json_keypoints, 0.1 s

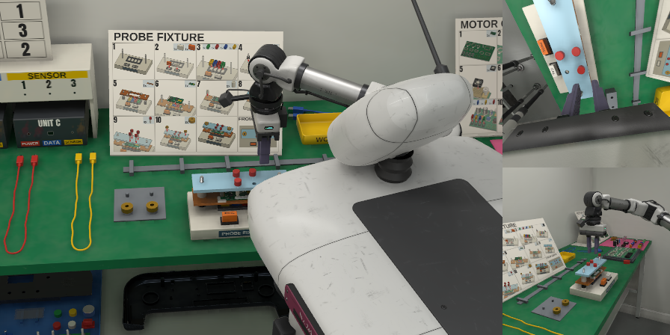R 711 -37 144, 0 0 -100, 97 -26 0, 22. Camera -642 568 1205, 74 -32 -60, -37 -93 3
{"arm": {"points": [710.9, -36.5, 264.5, 690.4, -31.2, 144.5, 730.8, -41.9, 144.4]}}

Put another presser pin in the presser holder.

{"arm": {"points": [712.1, -16.5, 256.5, 691.8, -10.7, 136.5, 732.2, -21.4, 136.4]}}
